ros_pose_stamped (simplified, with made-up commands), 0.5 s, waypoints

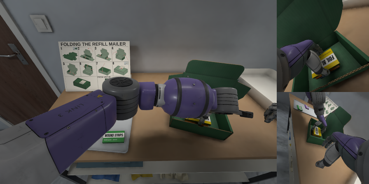R 482 -418 134, 4 8 -100, 46 88 9, 64, tips 15 7 124, 21 86 126, 4 86 126, -13 88 121. L 535 -183 47, -2 0 -100, -100 4 1, 65, tips 15 -6 124, 21 -86 125, 4 -86 126, -13 -86 121. Base. Head 14 42. Camera 166 20 474, 72 18 -67, 24 -97 0
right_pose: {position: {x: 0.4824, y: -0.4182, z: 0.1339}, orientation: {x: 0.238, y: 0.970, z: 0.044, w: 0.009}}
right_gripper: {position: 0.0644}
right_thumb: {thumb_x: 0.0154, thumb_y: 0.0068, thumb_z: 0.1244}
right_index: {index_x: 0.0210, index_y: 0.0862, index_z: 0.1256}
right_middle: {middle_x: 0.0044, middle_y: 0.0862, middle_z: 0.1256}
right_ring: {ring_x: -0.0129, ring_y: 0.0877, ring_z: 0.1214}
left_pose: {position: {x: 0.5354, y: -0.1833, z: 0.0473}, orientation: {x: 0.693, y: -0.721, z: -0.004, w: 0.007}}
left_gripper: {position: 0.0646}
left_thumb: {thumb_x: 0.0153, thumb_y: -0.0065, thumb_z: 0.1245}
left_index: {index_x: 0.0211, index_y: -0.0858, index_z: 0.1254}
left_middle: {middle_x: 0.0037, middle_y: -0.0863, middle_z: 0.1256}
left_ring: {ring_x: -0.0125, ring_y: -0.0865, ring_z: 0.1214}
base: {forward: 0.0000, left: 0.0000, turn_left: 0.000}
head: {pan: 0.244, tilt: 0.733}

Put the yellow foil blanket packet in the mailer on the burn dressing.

right_pose: {position: {x: 0.4824, y: -0.4181, z: 0.1339}, orientation: {x: 0.238, y: 0.970, z: 0.044, w: 0.009}}
right_thumb: {thumb_x: 0.0154, thumb_y: 0.0068, thumb_z: 0.1243}
right_index: {index_x: 0.0210, index_y: 0.0863, index_z: 0.1256}
right_middle: {middle_x: 0.0044, middle_y: 0.0863, middle_z: 0.1256}
right_ring: {ring_x: -0.0129, ring_y: 0.0875, ring_z: 0.1214}
left_pose: {position: {x: 0.5353, y: -0.1824, z: 0.0471}, orientation: {x: 0.693, y: -0.721, z: -0.003, w: 0.007}}
left_gripper: {position: 0.0676}
left_thumb: {thumb_x: 0.0152, thumb_y: -0.0051, thumb_z: 0.1245}
left_index: {index_x: 0.0210, index_y: -0.0869, index_z: 0.1255}
left_middle: {middle_x: 0.0037, middle_y: -0.0874, middle_z: 0.1256}
left_ring: {ring_x: -0.0123, ring_y: -0.0891, ring_z: 0.1214}
